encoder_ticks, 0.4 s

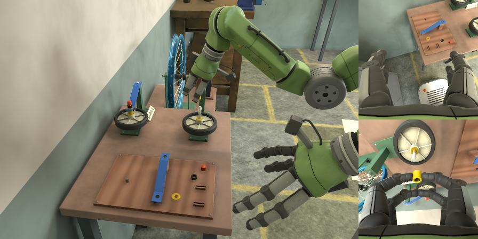R joints 7 -14 42 97 46 -131 -39, 510 -260 912, 36 -7 -93, 19 98 0, 11, tips 18 -15 130, 18 13 131, -18 6 127, -18 -7 127. L joints -14 -64 33 143 22 -78 108, 341 133 957, 69 -17 -70, -29 -96 -5, 126, tips 18 74 147, 18 -74 147, -18 -74 147, -18 74 147. Torso joints 705. Base. Camera 420 490 1333, 14 -82 -56, -99 -17 -1
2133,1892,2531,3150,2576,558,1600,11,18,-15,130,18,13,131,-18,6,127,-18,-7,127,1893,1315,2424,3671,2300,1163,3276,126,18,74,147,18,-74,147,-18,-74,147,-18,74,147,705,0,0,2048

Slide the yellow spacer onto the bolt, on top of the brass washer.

2151,1879,2514,3163,2569,580,1566,0,18,-8,127,18,1,125,-18,2,125,-18,-3,125,1892,1315,2424,3672,2300,1163,3276,126,18,74,147,18,-74,147,-18,-74,147,-18,74,147,705,0,0,2048
